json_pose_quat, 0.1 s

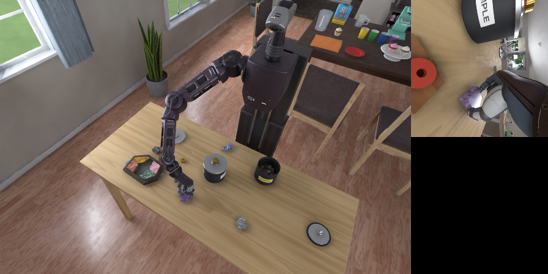R 533 -121 20, 53 25 -81, -43 90 0, 22, tips 13 15 105, 13 64 105, 5 36 56, -8 34 50, -18 34 45. Base. Camera 934 211 1049, -56 -33 -76, -53 85 2
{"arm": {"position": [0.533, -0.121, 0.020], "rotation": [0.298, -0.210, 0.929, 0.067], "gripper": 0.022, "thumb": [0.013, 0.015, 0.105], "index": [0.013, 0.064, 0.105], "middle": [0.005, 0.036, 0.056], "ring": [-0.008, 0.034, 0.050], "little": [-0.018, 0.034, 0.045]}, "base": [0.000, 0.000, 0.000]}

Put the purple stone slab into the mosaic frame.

{"arm": {"position": [0.533, -0.122, 0.035], "gripper": 0.007, "thumb": [0.014, 0.035, 0.100], "index": [0.014, 0.044, 0.100], "middle": [0.005, 0.036, 0.054], "ring": [-0.008, 0.034, 0.049], "little": [-0.018, 0.034, 0.043]}}
